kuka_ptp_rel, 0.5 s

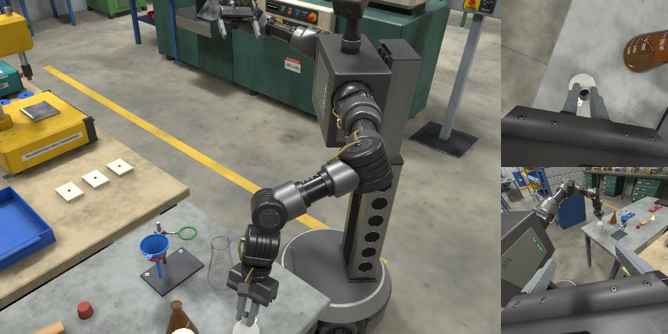R joints 95 40 -42 112 -62 42 -92, 410 -85 454, -19 89 -40, 96 26 12, 110. L joints -30 104 6 81 -57 1 -34, 412 758 60, 18 26 -95, 83 -56 1, 20. Torso joints 712. Camera 412 1395 955, -2 -81 -58, -100 2 0

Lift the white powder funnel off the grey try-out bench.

L: PTP_REL {A1 16.25, A2 0.15, A3 -4.57, A4 0.08, A5 -8.65, A6 2.83, A7 -4.77}
L: GRIP(14.0)
